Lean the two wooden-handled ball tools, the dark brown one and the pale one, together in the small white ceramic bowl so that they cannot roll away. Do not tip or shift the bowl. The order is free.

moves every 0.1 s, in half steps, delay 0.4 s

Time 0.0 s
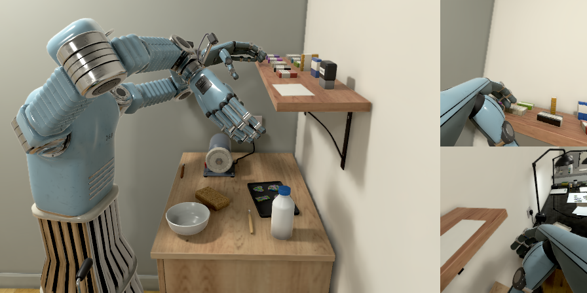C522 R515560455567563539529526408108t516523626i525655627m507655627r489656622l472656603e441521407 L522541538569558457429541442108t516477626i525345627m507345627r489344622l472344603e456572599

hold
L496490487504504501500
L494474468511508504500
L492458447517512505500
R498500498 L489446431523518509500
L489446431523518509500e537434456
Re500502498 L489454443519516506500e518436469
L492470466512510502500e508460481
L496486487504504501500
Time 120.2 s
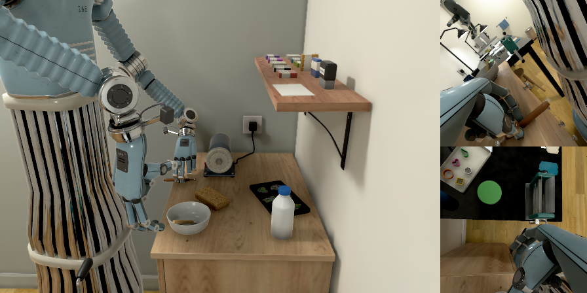C522 R470587407555550567468587461108t516523627i526656627m507655628r491563571l479561563e400488370 L461647542502600504502496600011t516428627i525401627m507401628r491437570l479439561e415547581

Lr499500501
Lt500498500
Lt500500499
hold
L500496500t500500499
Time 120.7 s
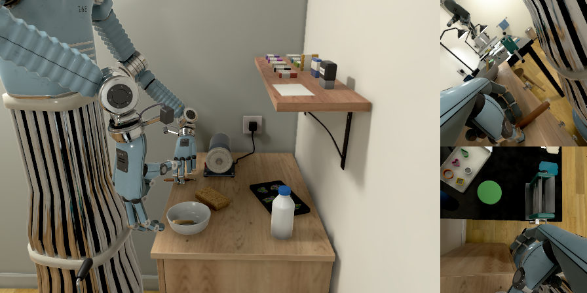C522 R470587407555550567468587461108t516523627i526656627m507655628r491563571l479561563e400488370 L461647542502600504502496600027t516433627i526389627m507390628r491437571l479439562e415547581

L500480500i500499501
L496468499501502496500i500501501
L487468493500508488500i500502500
L478476488502514480500
L472484484503518472500e451494521
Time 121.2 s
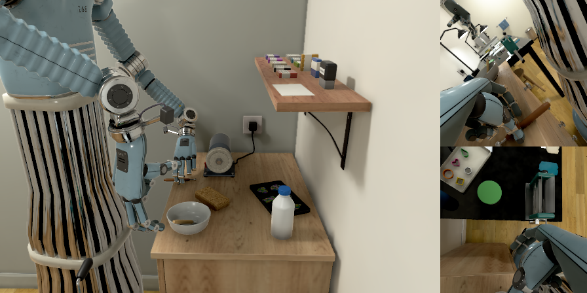C522 R470587407555550567468587461108t516523627i526656627m507655628r491563571l479561563e400488370 L461646542502600504502496600027t516432627i526388627m507390628r490437571l479439563e415547581

L471492482502520470500i500501500e449500510
L469498482502522470500
L471500482502522468500t500498502i500503500m500503499
L471502484502522468500t500497501i500501500m500501499
L471504484504520468500i500502499m500503499r500500499l501500499
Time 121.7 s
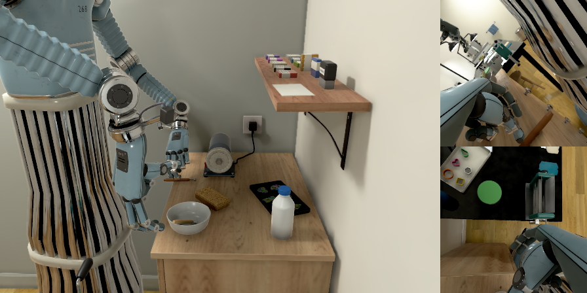C522 R470587407555550567468587461108t516523627i526656627m507655628r491563571l479561563e400488370 L457640539520598505512493599026t516432626i526389627m507390628r490437571l479439563e405543589

L471506484504520468500t500500501i500502500m500501500r500499500l501500500
L470506486504522468500t500499500i500501500m500500501
L472506488508520469500t500498500i500501500m500501500r500500499l501500499
L473508493510518469500t500500498m500501500r500500501l501500500
L474508495512518470500t500502499m500501500
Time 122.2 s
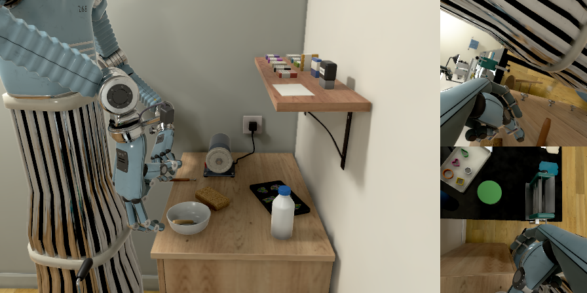C522 R470587407555550567468587461108t516523627i526656627m507655628r491563571l479561563e400488370 L450640534549587501528483594021t516430627i526392627m507392627r490437571l479439562e393543590

L476510495514518470500r500500501
L480510498516518471500
L481510502518516471500
L482512507520514471500
L484514511522512472500
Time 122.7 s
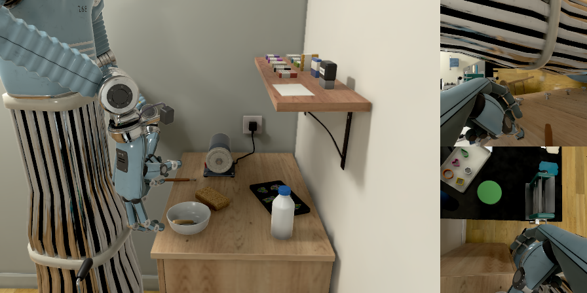C522 R470587407555550567468587461108t516523627i526656627m507655628r491563571l479561563e400488370 L444641532572569497538465586019t516429627i526393627m507393627r491437572l480439562e382543590

L485514513523510474500t500499500
L489514516525508474500
L488514518527506475500
L488516520527504475500
L490516520527504475500
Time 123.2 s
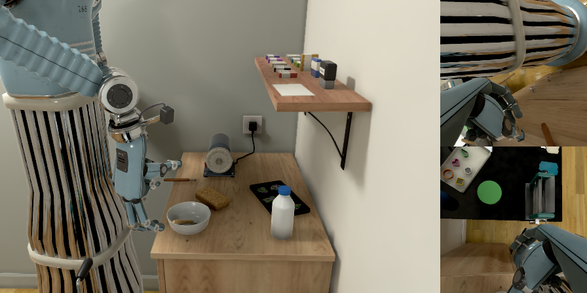C522 R470587407555550567468587461108t516523627i526656627m507655628r491563571l479561563e400488370 L440644533588548496536439571021t516431627i526393627m507393627r491437572l480439563e374542588

L492516521529504475500
L493516523529504475500
L492516521527504477500
L493512517522502480500
L495508513517500487500
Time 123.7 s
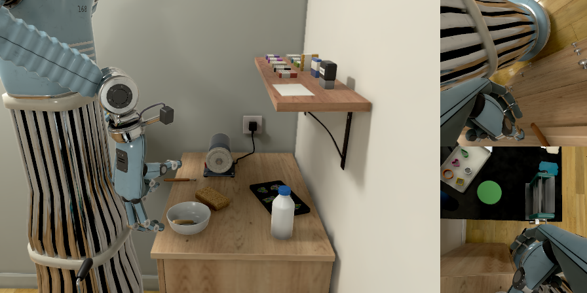C522 R470587407555550567468587461108t516523627i526656627m507655628r491563571l479561563e400488370 L438646538597525500521416550020t516429627i526393627m507393627r491437572l480439563e362544578

L498504508509500494500
L500502502
hold
hold
hold
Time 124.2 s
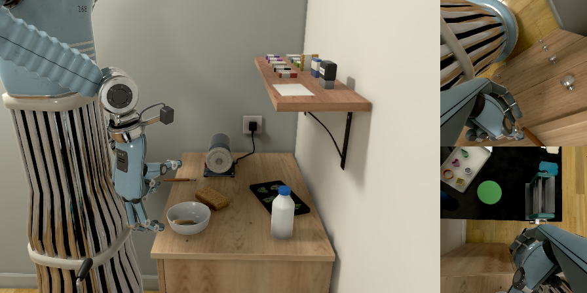C522 R470587407555550567468587461108t516523627i526656627m507655628r491563571l479561563e400488370 L436649543600508501507406532020t516429627i526393627m507393627r491437572l480439563e355546566

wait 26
L512500500
L526500501
L530500502498500500500
L526502503
L522502502
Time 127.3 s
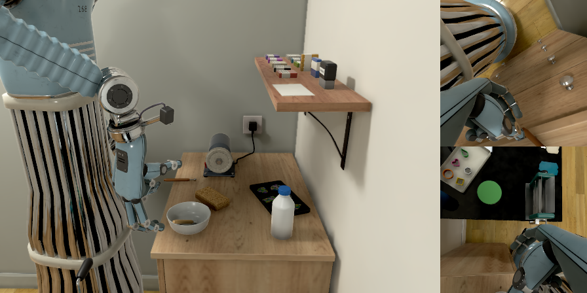C522 R470587407555550567468587461108t516523627i526656627m507655628r491563571l479561563e400488370 L437649543600507501506405531020t516429627i526393627m507393627r491437572l480439563e355547565

L520500502
L520498500
L518498500
L510500500
hold
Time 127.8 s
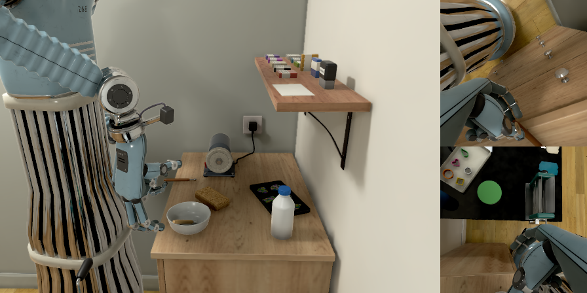C522 R470587407555550567468587461108t516523627i526656627m507655628r491563571l479561563e400488370 L444649543600507501506405532020t516429627i526393627m507393627r491437572l480439563e359549566

L500500500
Lt500495500i500505500m500505500
Lt500491499
Li500505500m500505500
Li500505500m500505500
Lt500503500i500505500m500505500
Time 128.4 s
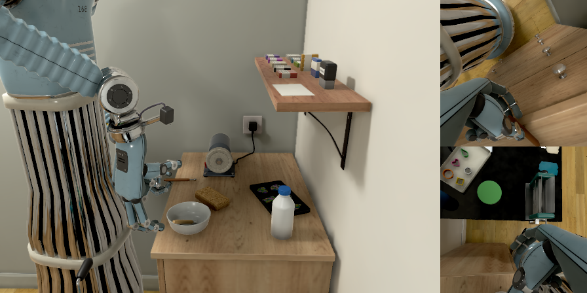C522 R470587407555550567468587461108t516523627i526656627m507655628r491563571l479561563e400488370 L447649543600507501506405532020t516429627i526393627m507393627r491437572l480439563e361550565

Lt500508502i500505501m499500500
Lt500505501i499500500m500500499r500500499
Lt500501500i499499499m500501499r500500496l501500497
Lt500495497i499503499m500506499
Lt500496499i500504500m500504500r500500501l500500501
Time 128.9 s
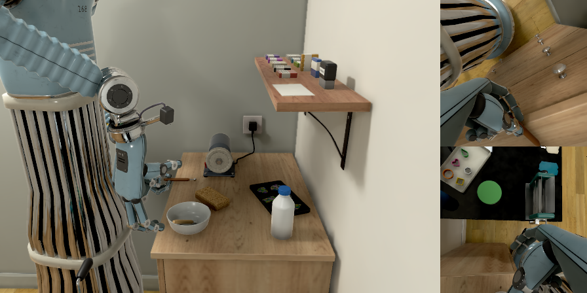C522 R470587407555550567468587461108t516523627i526656627m507655628r491563571l479561563e400488370 L447649543600507501506405532006t516423626i526401627m507401628r491437572l480439563e361550565

Lt500495500i501500501m500504501
Lt500498500i500498500m500499500r499500502l501500502
Lt500496498i500499499m500500499r499500497l501500497
Lt500497498i499501499
Lt500496499i500504500m500503500r500500496l501500496
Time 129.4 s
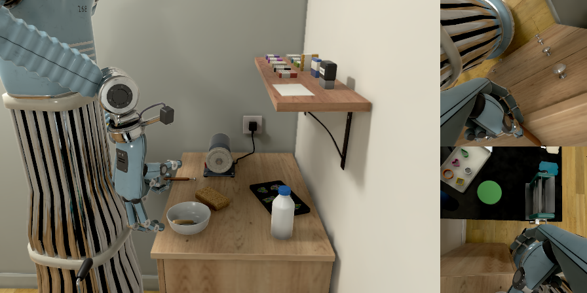C522 R470587407555550567468587461108t516523627i526656627m507655628r491563571l479561563e400488370 L447649543600507501506405532005t516425626i525403627m507404627r491437569l480439560e361550565

Lr500500496l501500497
Ll501500497
Lt501497499i499503499r500500497l500500497
Lr500499497
hold
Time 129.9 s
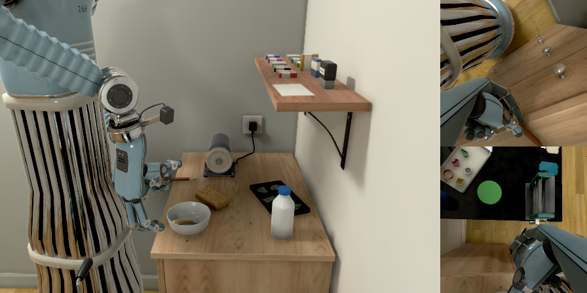C522 R470587407555550567468587461108t516523627i526656627m507655628r491563571l479561563e400488370 L447649543600507501506405532004t516423626i526402627m507403627r491438567l479439559e361550565

Lt501496499i499503499l501500499
Lr499499499
Lr499499499
Ll501500499
Lr500499499
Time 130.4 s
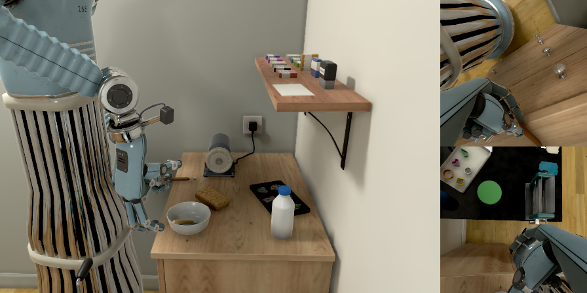C522 R470587407555550567468587461108t516523627i526656627m507655628r491563571l479561563e400488370 L447649543600507501506405532003t516423626i526402627m507405627r491438563l479439555e361550565

hold
Lr500499499
hold
Lr499499499l500500499
Lm500502499
Li499504499r499500499
Lr500500499l501499499
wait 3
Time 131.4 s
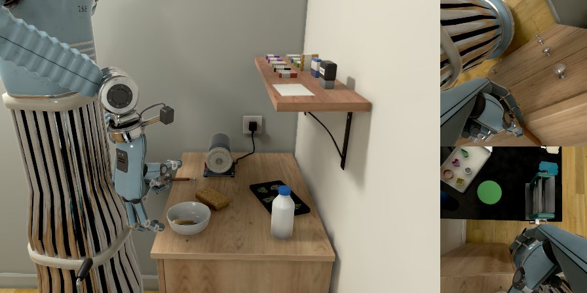C522 R470587407555550567468587461108t516523627i526656627m507655628r491563571l479561563e400488370 L447649543600507501506405532003t516423627i526402627m507405627r490436561l479439554e361550565

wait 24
L502486498501500506500
L506472499499500514500e471496470
L506466501499500516500e472496466
L506464499501500516500e477498471
L508464502501500516500e486500477
L509464504501500516500
L510462502499500516500
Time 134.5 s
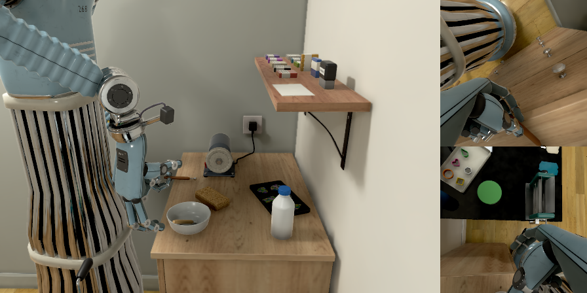C522 R470587407555550567468587461108t516523627i526656627m507655628r491563571l479561563e400488370 L448646543599512501511406532003t516423627i526402627m507405627r490436560l479438553e358549562

L510464500499498516500e505500507
L508466500501498515500e512500523
L506470499502500513500e515498529
L504482501500500508500
hold
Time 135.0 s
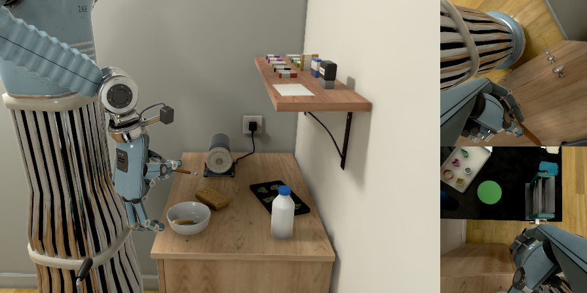C522 R470587407555550567468587461108t516523627i526656627m507655628r491563571l479561563e400488370 L449638543596527500525409532003t516423627i526402627m507405627r490436560l479438553e355549557

hold
hold
hold
hold
hold
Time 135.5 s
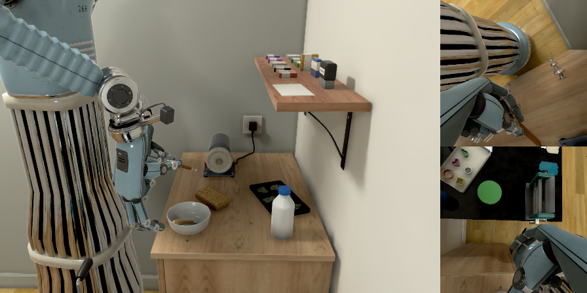C522 R470587407555550567468587461108t516523627i526656627m507655628r491563571l479561563e400488370 L450631544593538501536412531003t516423627i526402627m507405627r490436560l479438553e357549561

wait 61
L502486480496496507500e507504504
L504472460493490513500e515510499
L507462442490482520500e526516493
L510454431489478526500e543520500
L511450425489478526500e553522498
L509450422489478526500e562524498
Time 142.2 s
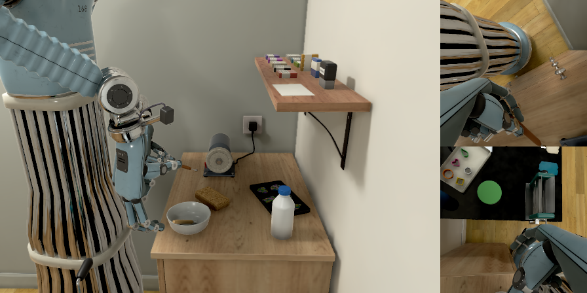C522 R470587407555550567468587461108t516523627i526656627m507655628r491563571l479561563e400488370 L450630542592540502537413533003t516423627i526402627m507405627r490436560l479438553e358549562

L510454416489478524500e566524495
L509462414490478520500e568522485
L507470412493478517500e569520483
L506476409495480513500e572516486
L506482409498482508500e588510499
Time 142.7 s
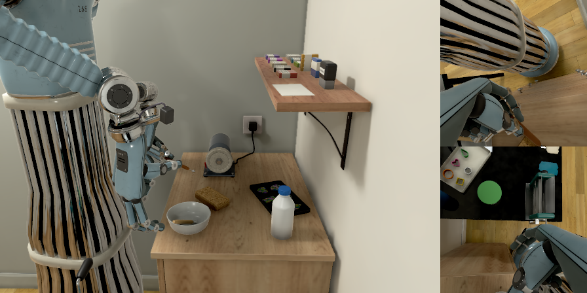C522 R470587407555550567468587461108t516523627i526656627m507655628r491563571l479561563e400488370 L452619524579559513547426549003t516423627i526402627m507405627r490436560l479438553e369554561

L506488407501484506500e609504507
L504494409502484502500e624496504
L502498409502484500500e625488488
L501502411504486501500e617484466
L502506415504488499500e602482447
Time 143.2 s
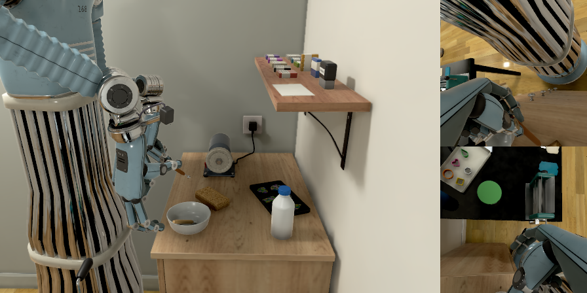C522 R470587407555550567468587461108t516523627i526656627m507655628r491563571l479561563e400488370 L453612500566570525546435561003t516423627i526402627m507405627r490436560l479438553e389559557

L502510417504488499500e582482437
L503512421504488499500e561482426
L504518427502490498500e543484427
L504526438502492498500e529486434
L504536458500494500500e521486453
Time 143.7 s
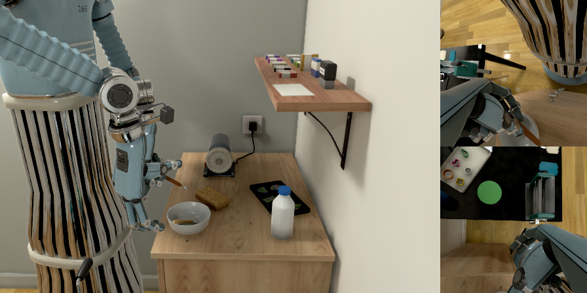C522 R470587407555550567468587461108t516523627i526656627m507655628r491563571l479561563e400488370 L454611476562569538536432564003t516423627i526402627m507405627r490436560l479438553e421557550

L504544480e519486475
L507548497498500502500e520488492
L506544503e517492497
L503526505e510496500
Le504498503
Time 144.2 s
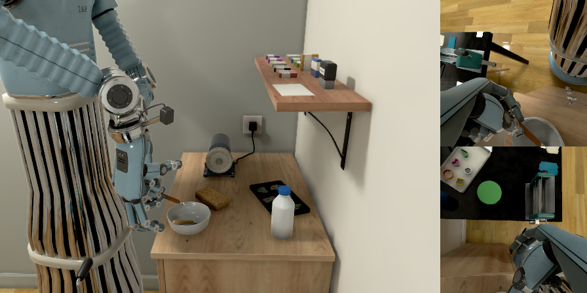C522 R470587406555550567468587461108t516523627i526656627m507655628r491563571l479561563e400488370 L455618458559565547529428563003t516423627i526402627m507405627r490436560l479438553e432552531

L500500502500500500500
L500500502
hold
hold
hold
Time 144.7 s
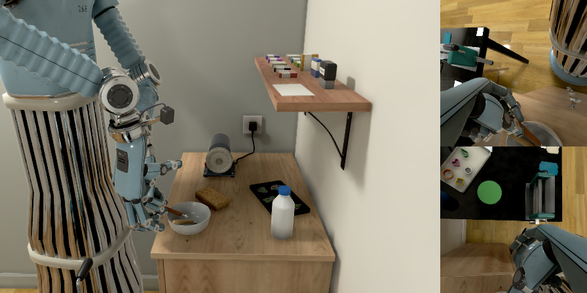C522 R470587407555550567468587461108t516523627i526656627m507655628r491563571l479561563e400488370 L456626458559566547529429564003t516423627i526402627m507405627r490436560l479438553e436550530

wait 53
L502506500
L502512502e511496498
L502514502e515492499
L504514503e513492498
L504514503e511492498
L502512502e509494498
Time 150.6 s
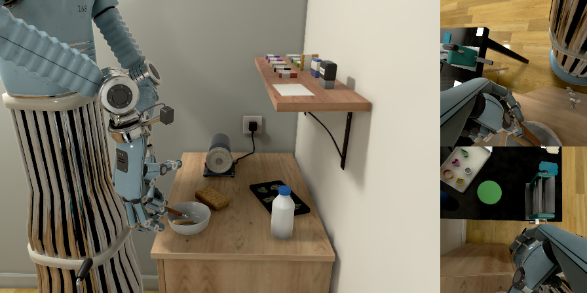C522 R470587407555550567468587461108t516523627i526656627m507655628r491563571l479561563e400488370 L457627458559566547529429564003t516423627i526402627m507405627r490436560l479438553e436550530

L502506502e504496499
Le502498500
L500500500
hold
hold
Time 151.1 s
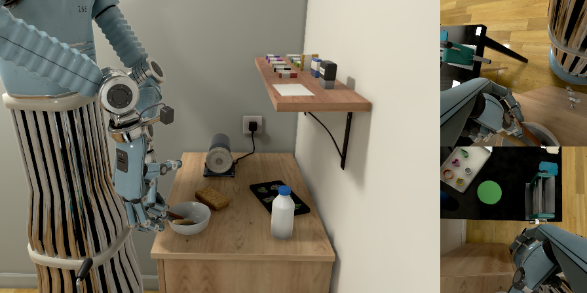C522 R470587407555550567468587461108t516523627i526656627m507655628r491563571l479561563e400488370 L457631459559566547529429564003t516423627i526402627m507405627r490436560l479438553e439548529

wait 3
Lt501498499i499502499m500501499
Lt500499500i500501500m500501500
Lt500502499i500498500m500498500
Lt500503499i500496500m500496500
Lt500504499i500496500m500495500
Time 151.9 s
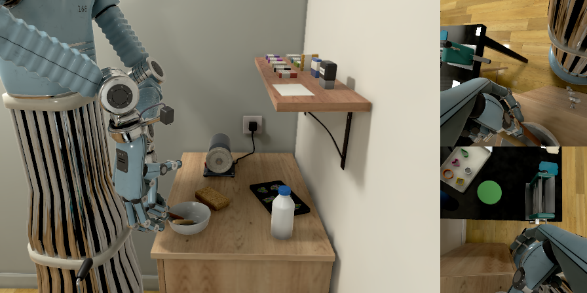C522 R470587407555550567468587461108t516523627i526656627m507655628r491563571l479561563e400488370 L457631459559566547529429564003t516423627i526402627m507405627r490436560l479438553e439548528

Lt500502500
Lt500499500
Lt500497501
Lt500496498
Lt500497498r501500500l499500500
